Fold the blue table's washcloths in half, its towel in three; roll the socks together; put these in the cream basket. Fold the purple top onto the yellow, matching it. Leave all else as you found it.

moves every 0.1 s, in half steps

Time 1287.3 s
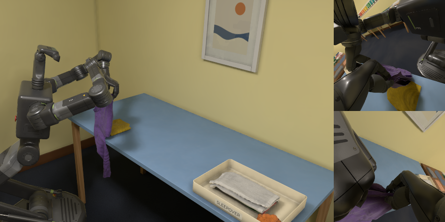C523 R423671699501600500598499519003t511530624i521548625m502550626r487549623l472549609e421640620 L402671723500600500493500600001t516455623i515439627m504440624r487447622l472445610e351662786

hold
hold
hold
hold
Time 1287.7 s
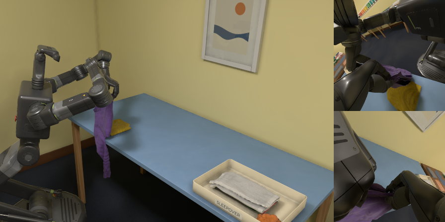C523 R423671699501600500598499519003t511530624i521548625m502550626r487549623l472549609e421640620 L402671723500600500493500600001t516455623i515439627m504440624r487447622l472445610e351662786

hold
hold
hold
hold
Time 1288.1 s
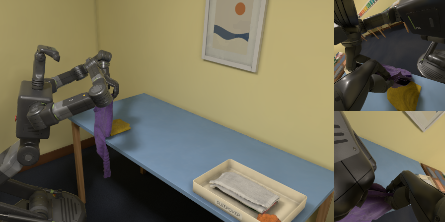C523 R423671699501600500598499519003t511530624i521548625m502550626r487549623l472549609e421640620 L402671723500600500493500600001t516455623i515439627m504440624r487447622l472445610e351662786

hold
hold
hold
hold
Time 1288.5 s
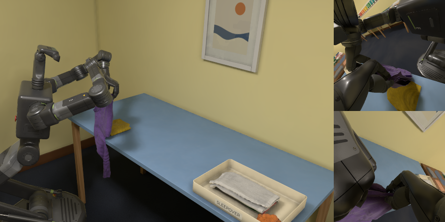C523 R423671699501600500598499519003t511530624i521548625m502550626r487549623l472549609e421640620 L402671723500600500493500600001t516455623i515439627m504440624r487447622l472445610e351662786

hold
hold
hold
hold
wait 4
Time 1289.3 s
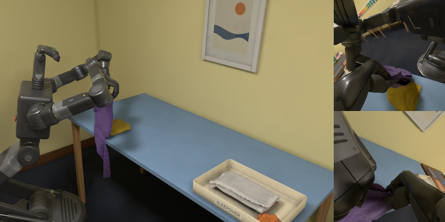C523 R423671699501600500598499519003t511530624i521548625m502550626r487549623l472549609e421640620 L402671723500600500493500600001t516455623i515439627m504440624r487447622l472445610e351662786

R490506506e496490502 L490506506
R482514514e490478510 L482514512
R478520518e488474510 L478520518
R480520518e488476512 L478520518
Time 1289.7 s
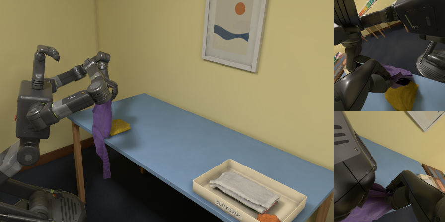C523 R420675702501600500598499519003t511530624i521548625m502550626r487549623l472549609e419637622 L399674725500600500493500600001t516455623i515439627m504440624r487447622l472445610e347664788

R486524514e492488514 L482524514
R488522510 L488522510
R490524506 L490524506
R494522504 L494522506
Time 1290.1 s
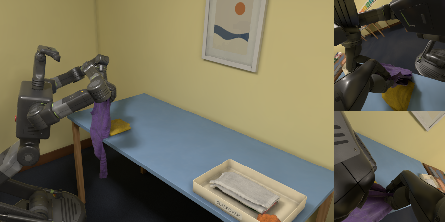C523 R418680705501600500598499519003t511530624i521548625m502550626r487549623l472549609e418636624 L396680728500600500493500600001t516455623i515439627m504440624r487447622l472445610e343667790

R496526502500500502500 L496526502498500502500
R500528500498500502500 L500528502
R504530502498500502500 L502530502498500504500
R504528502498500504500 L504528504498500504500
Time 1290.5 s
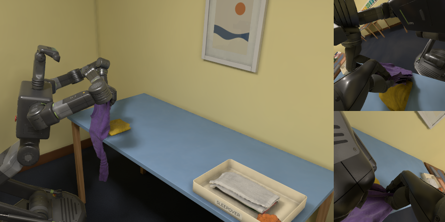C523 R418686705499600499598501519003t511530624i521548625m502550626r487549623l472549609e419639626 L397686729498600498493502600001t516455623i515439627m504440624r487447622l472445610e342671791

R506526504498500504500 L506526504498500504500
R508522504496500504500 L508524504498500504500
R512522506496500504500 L512522506498500504500
R516520508496500504500 L514520508496500504500
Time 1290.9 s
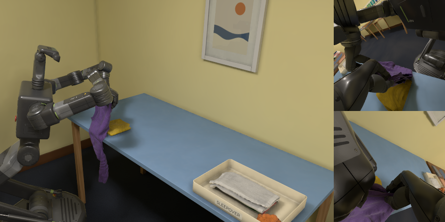C523 R420691707496600496598504519003t511530624i521548625m502550626r487549623l472549609e420642627 L399691730495600496493504600001t516455623i515439627m504440624r487447622l472445610e342674791

R520518510498500504500 L518518510496500504500
R522516512498500504500 L520518512496500504500e506504496
R526514512498500504500 L524516514498500504500
R524514512496500504500 L524512514498500504500
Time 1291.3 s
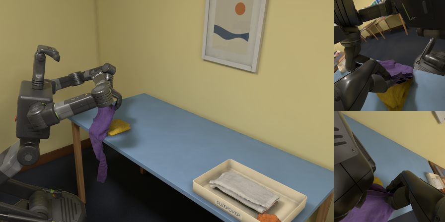C523 R424694710493600494598508519003t511530624i521548625m502549626r487549623l472549609e421645629 L403695733492599493493506600001t516455623i515439627m504440624r487447622l472445610e343675790

R516510508 L516508508
hold
R500496498
hold
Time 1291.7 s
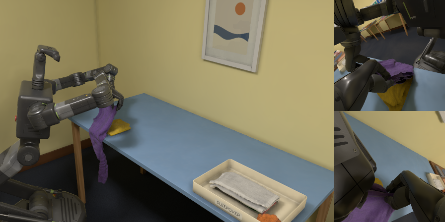C523 R426696711492599493598509519003t511530624i521548625m502549626r487549623l472549609e421646631 L405696734491599493493507600001t516455623i515439627m504440624r487447622l472445610e345676790

hold
hold
L500496498
L502496498
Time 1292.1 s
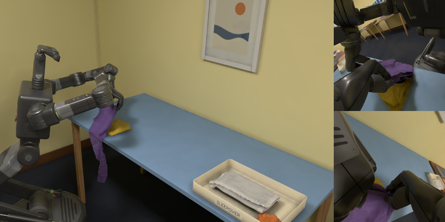C523 R426696711492600493598509519003t511530624i521548625m502549626r487549623l472549609e421646631 L405695734491599493493507600001t516455623i515439627m504440624r487447622l472445610e345676790

R500498496
hold
hold
R500496498
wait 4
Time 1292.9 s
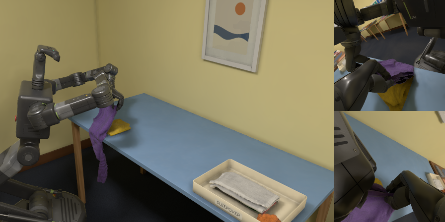C523 R426695711492600493598509519003t511530624i521548625m502549626r487549623l472549609e421646631 L405695734491599493493507600001t516455623i515439627m504440624r487447622l472445610e345676789

hold
hold
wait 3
R498486496 L496486496
R496474496 L494474496
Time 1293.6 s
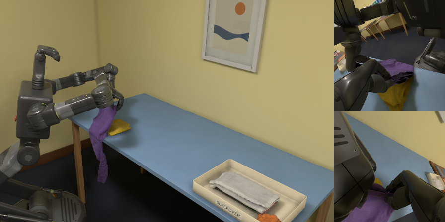C523 R426695711492599493598509519003t511530624i521548625m502549626r487549623l472549609e421646631 L405695734491599493493507600001t516455623i515439627m504440624r487447622l472445610e345676789

R496464496 L494466496
R496466496 L494468496
R498466498500502500500e492478502 L496468498
R498466498 L498466498
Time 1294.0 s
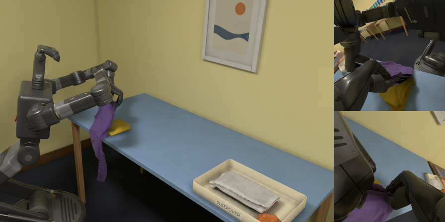C523 R426688711492600494598509519003t511530624i521548625m502549626r487549623l472549609e420642631 L404689734491599493493506600001t516455623i515439627m504440624r487447622l472445610e346673789

R498466500 L498466500
R500466500 L498466500
R502466502 L500466502
R504468502 L502468502
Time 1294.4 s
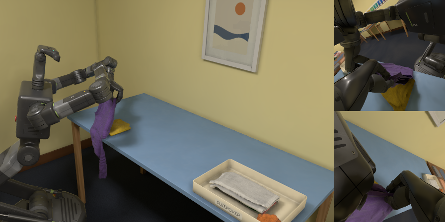C523 R426682711492599493598509519003t511530624i521548625m502549626r487549623l472549609e418639631 L404682734491599493493507600001t516455623i515439627m504440624r487447622l472445610e347670788

R502478502 L502478502
hold
L498498498
hold
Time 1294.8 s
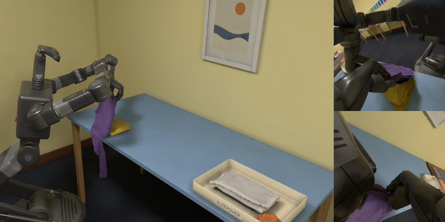C523 R426680712492599493598509519003t511530624i521548625m502549626r487549623l472549609e418638632 L405680735491599493493507600001t516455623i515439627m504440624r487447622l472445610e348669788

hold
hold
hold
hold
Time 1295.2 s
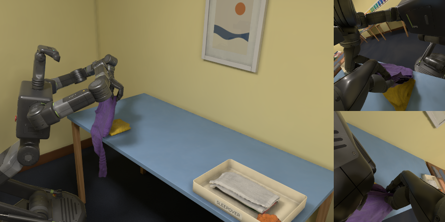C523 R426680712492600494598509519003t511530624i521548625m502549626r487549623l472549609e418638632 L404680735491599493493507600001t516455623i515439627m504440624r487447622l472445610e348669788

hold
R492480490502500498500 L490480492502500498500
R484462484502500496500 L482462486502500496500e494478502
R476452478504500496500 L476452480504502494500
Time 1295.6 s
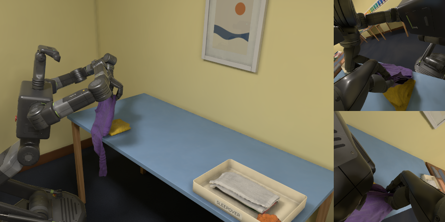C523 R425677711494600494598507519003t511530624i521548625m502549626r487549623l472549609e417636631 L403677734493600493493506600001t516455623i515439627m504440624r487447622l472445610e347667788

R474458478504500496500e486462478 L474456478
R474466478e482458480 L476466480502500496500
R474472476502500496500e484464480 L474472478502500496500
R470480474 L472480476
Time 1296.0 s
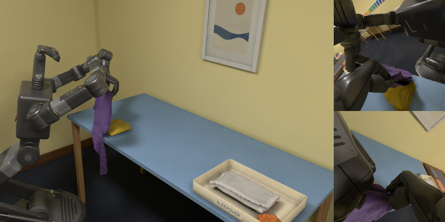C523 R420670707496600497598504519003t511530624i521548625m502549626r487549623l472549609e414629626 L399670730496600495493504600001t516455623i515439627m504440624r487447622l472445610e346664789

R468486470502500496500 L468486472504500498500
R464490466502500496500 L464490468504500498500
R458492462504500496500e490478472 L460492466504500496500
R456492460e482466466 L458494464502500496500
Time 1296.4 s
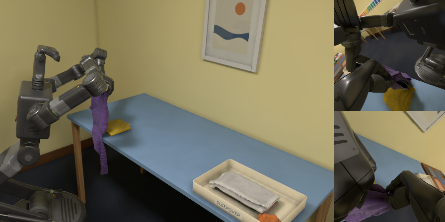C523 R413668701499600499598501519003t511530624i521548625m502550626r487549623l472549609e413626621 L392668724498600498493502600001t516455623i515439627m504440624r487447622l472445610e345662789

R460494464502500498500e484472472 L460494466502500496500
R470496474502500498500e490484480 L470496474502500498500
R484502482502500498500 L482500484502500498500
R494514490 L494514492
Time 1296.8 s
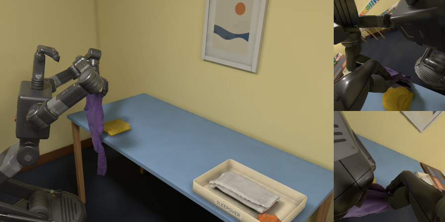C523 R407668696501600500598499519003t511530624i521548625m502550626r487549623l472549609e411622617 L386668719500600499493501600001t516455623i515439627m504440624r487447622l472445610e343662790

R498528496 L498530496
R498542498 L500544500
R500550500 L500550500e484520508
R504548502 L504546502500500502500
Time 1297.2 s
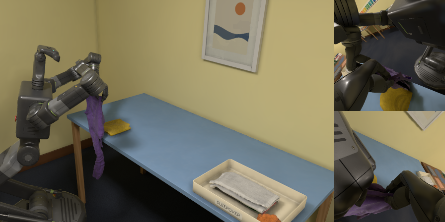C523 R407676696501600500598499519003t511530624i521548625m502550626r487549623l472549609e413625617 L386676719500600499493501600001t516455623i515439627m504440624r487447622l472445610e341666791

R508540504498500502500 L506540506
R514532510496500504500 L514534512498500504500
R522528518496500504500 L522530518496500504500
R528526522496500504500 L528526522496500506500
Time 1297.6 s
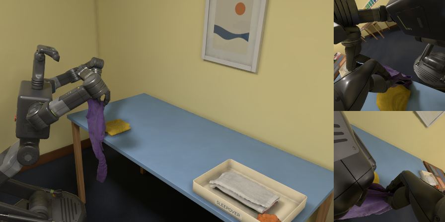C523 R410683698499600498598501520003t511530624i521548625m502550626r487549623l472549609e415629620 L389683722498600497493502600001t516455623i515439627m504440624r487447622l472445610e340670792

R530526524496500504500 L528526524496500506500
R530526522496500504500 L528526522
R528526520498500504500 L526526520498500504500
R526526518498500504500 L524526518498500504500
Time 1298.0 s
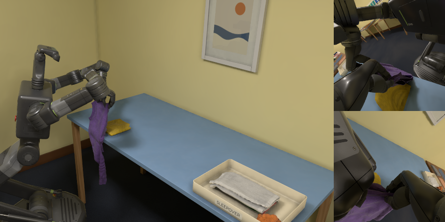C523 R416689703496600496598505520003t511530624i521548625m502549626r487549623l472549609e417633624 L395689727495600495493505600001t516455623i515439627m504440624r487447622l472445610e341673792

R526528518498500504500 L524526518496500504500
R526526520498502504500 L524526520496500504500
R526526520498502504500 L524528520
R524526518496500504500 L524528518498500504500
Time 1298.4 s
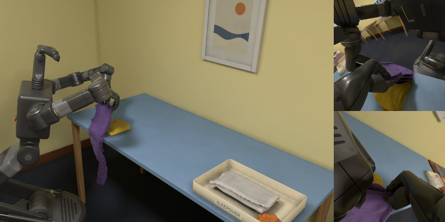C523 R421695707492600494598509519003t511530624i521548625m502549626r487549623l472549609e418638628 L400695731492599492493507599001t516455623i515439627m504440624r487447622l472445610e342676791

R524528518 L524526518498500504500
R526528518498500504500 L526526518498500504500
R524528518498500504500 L524526518498500504500e512506494
R524528518496500504500 L524528518498500504500
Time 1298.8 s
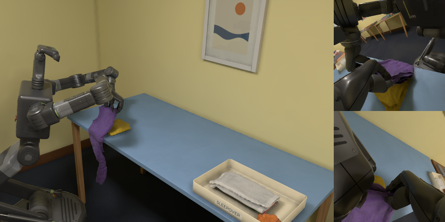C523 R426701712489599491597512519003t511530624i521548625m502549626r487549623l472549609e419643632 L405701735488599490493509599001t516455623i515439627m504440624r487447622l472445610e344679789

R524528518 L524528518498500502500
R524528518498500504500 L524528518496500504500
R524528518498500504500 L524528518
R524528516498500504500 L524528518498500504500
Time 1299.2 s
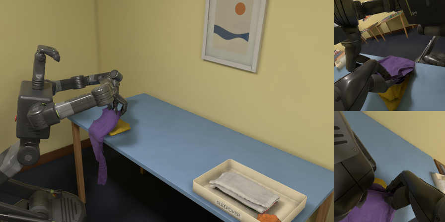C523 R431707716487598489597515519003t511530624i521548625m502549626r487549623l472549609e420647637 L410707739486598488492511599001t516455623i515439627m504440624r487447622l472445610e347681788

R524530516496500504500 L524530518498502504500
R524530516496502504500 L522532518496500504500
R522530516496500504500 L522532516496500504500
R522532516496500504500 L520532516496500506500
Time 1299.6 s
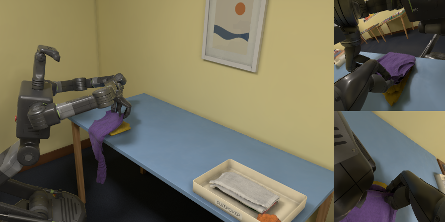C523 R436714719484598486597519518003t511530624i521548625m502549626r487549623l472549609e419652642 L415714743483597485492514599001t516455623i515439627m504440624r487447622l472445610e350684785

R520530514496500506500 L520530514496500506500
R512520508 L512520508
R504506502
hold
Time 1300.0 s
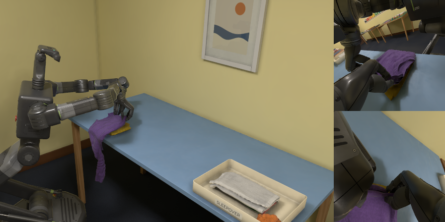C523 R439718722481597484596522518003t511530624i521548625m502549626r487549623l472549609e419656645 L418718745480596483492516598001t516455623i515439627m504440624r487447622l472445610e353686783

hold
hold
hold
hold
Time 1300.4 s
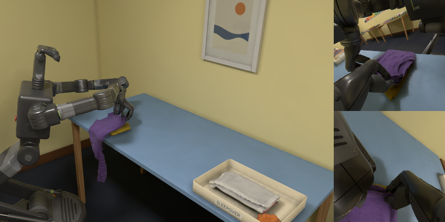C523 R439718722481597484596522518003t511530624i521548625m502549626r487549623l472549609e419656645 L417718745480597483492515598001t516455623i515439627m504440624r487447622l472445610e353686783

hold
hold
hold
hold
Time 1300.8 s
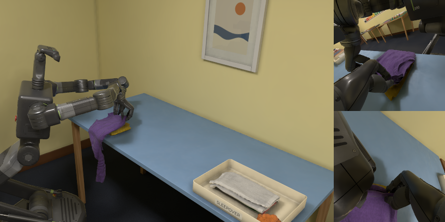C523 R439718722481597484596522518003t511530624i521548625m502549626r487549623l472549609e419656645 L417718745480597483492515598001t516455623i515439627m504440624r487447622l472445610e353686783

hold
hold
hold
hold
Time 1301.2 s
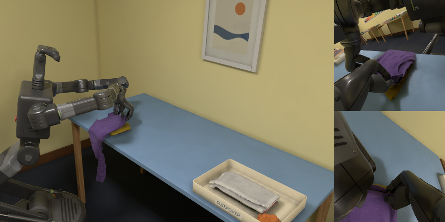C523 R439718722481597484596522518003t511530624i521548625m502549626r487549623l472549609e419656645 L417718745480597483492515598001t516455623i515439627m504440624r487447622l472445610e353686783

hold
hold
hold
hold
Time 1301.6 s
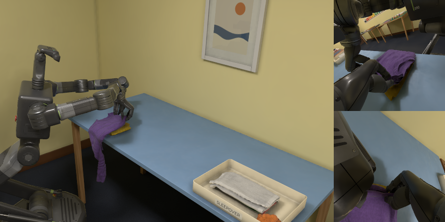C523 R439718722481597484596522518003t511530624i521548625m502549626r487549623l472549609e419656645 L417718745480597483492515598001t516455623i515439627m504440624r487447622l472445610e353686783

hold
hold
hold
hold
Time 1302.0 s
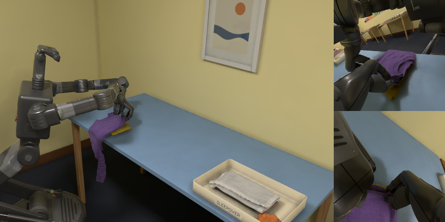C523 R439718722481597484596522518003t511530624i521548625m502549626r487549623l472549609e419656645 L417718745480597483492515598001t516455623i515439627m504440624r487447622l472445610e353686783

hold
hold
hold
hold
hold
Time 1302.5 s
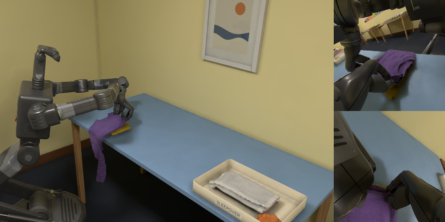C523 R439718722481597484596522518003t511530624i521548625m502549626r487549623l472549609e419656645 L417718745480597483492515598001t516455623i515439627m504440624r487447622l472445610e353686783

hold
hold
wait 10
R504500498 L502498502
R508502500 L504500504
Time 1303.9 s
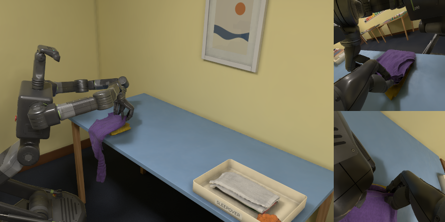C523 R439718722481597484596522518003t511530624i521548625m502549626r487549623l472549609e419656645 L418718745480597483492516598001t516455623i515439627m504440624r487447622l472445610e353686783

R510502500 L506502504
R508502500 L504502504502500502500
R506500498
hold
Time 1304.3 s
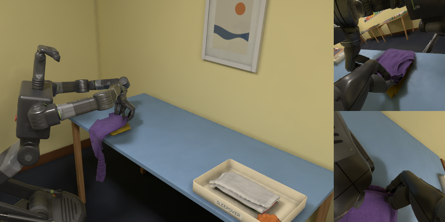C523 R441719722481597484596522518003t511530624i521547625m502549626r487549623l472549609e418657646 L419719746480597484492515599001t516455623i515439627m504440624r487447622l472445610e354686782

hold
hold
Rt507532488i498486493m503492495r500500499l500502501 Lt502477488i504523491m501504498r500499500l500499500
Rt505518495i499500499m502502498r500507500l499509501 Lt500493496i504511496m500499500r500493500l500494500
Rt504501499i500515501m501512500r500517500l499519501 Lt499513500i505498498m500494501r500486500l500487500
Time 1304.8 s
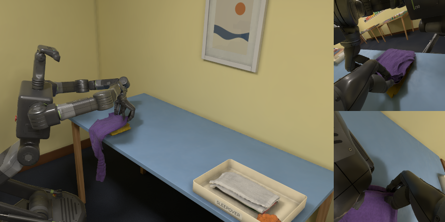C523 R441719722481597484596522518005t512531624i521550625m503553626r487553622l472554610e418657646 L419719746480597484492515599002t517456623i518438627m504438624r487443622l472441610e354686782

Rt504494500i500519501m501514500r500518500l500521500 Lt498520501i504493498m500492501r501489500l501490500
Rt503491500i500517500m501513499r501514499l501513499 Lt498521501i503492498m500492501r500491500l501490499
R498498498t501492501i500511500m501511499l501505499 Lt499513501i501493500m500496501
Rt500497500i500504499m500505499r500502499 Lt500504500i500498500r500497500
